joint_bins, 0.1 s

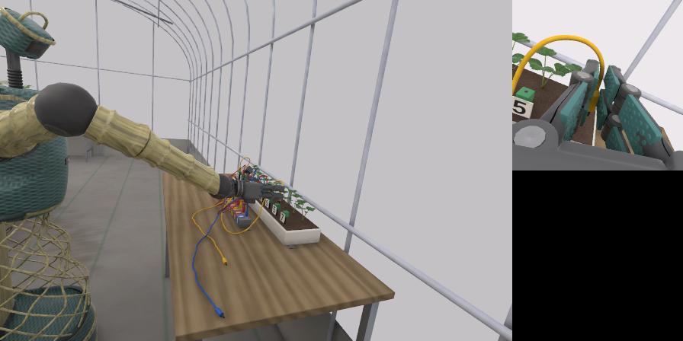R joints 123 56 31 94 -21 35 128, 971 -514 199, 99 -4 -11, -3 -99 15, 10. Torso joints 566. Base. Camera 486 -1358 498, 40 89 -23, 92 -39 10

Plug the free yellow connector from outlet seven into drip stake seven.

119 126 136 123 121 133 139 0 128 128 128 128
